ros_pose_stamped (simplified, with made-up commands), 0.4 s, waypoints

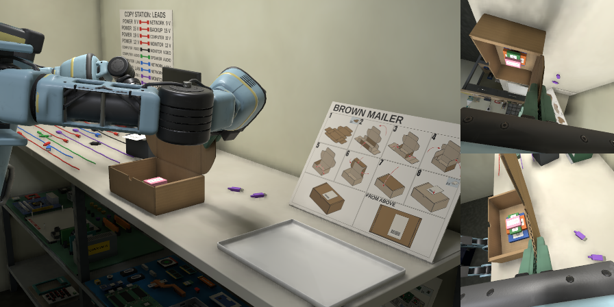R 569 -163 171, 2 71 -70, 100 -3 -1, 2. L 558 120 168, 6 -70 -71, 100 8 0, 2. Base. Camera -192 -1213 495, 60 76 -26, 79 -62 1
right_pose: {position: {x: 0.5688, y: -0.1630, z: 0.1707}, orientation: {x: -0.663, y: -0.642, z: -0.274, w: 0.270}}
right_gripper: {position: 0.0022}
left_pose: {position: {x: 0.5577, y: 0.1199, z: 0.1683}, orientation: {x: 0.628, y: 0.679, z: -0.258, w: 0.281}}
left_gripper: {position: 0.0022}
base: {forward: 0.0000, left: 0.0000, turn_left: 0.000}

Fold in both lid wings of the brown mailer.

right_pose: {position: {x: 0.5544, y: -0.1618, z: 0.1707}, orientation: {x: -0.793, y: -0.477, z: -0.322, w: 0.199}}
right_gripper: {position: 0.0005}
left_pose: {position: {x: 0.5424, y: 0.1166, z: 0.1683}, orientation: {x: 0.460, y: 0.802, z: -0.186, w: 0.334}}
left_gripper: {position: 0.0000}
base: {forward: 0.0002, left: 0.0000, turn_left: 0.000}
